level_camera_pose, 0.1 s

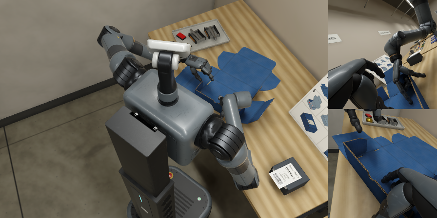R 233 1391 872, -35 92 -17, 22 26 94, 70, tips 17 -13 121, 29 104 124, 6 44 75, -13 40 67. L 155 1284 1002, 53 77 -37, -66 64 38, 46, tips 17 -4 123, 27 -89 124, 6 -44 75, -13 -40 67. Base. Camera 2219, -4 84 54, 100 5 0
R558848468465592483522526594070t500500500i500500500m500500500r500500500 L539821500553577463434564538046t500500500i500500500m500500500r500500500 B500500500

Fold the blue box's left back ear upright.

R558852466464590475521534592058t499496498i499486503 L539821501553577463434564538046
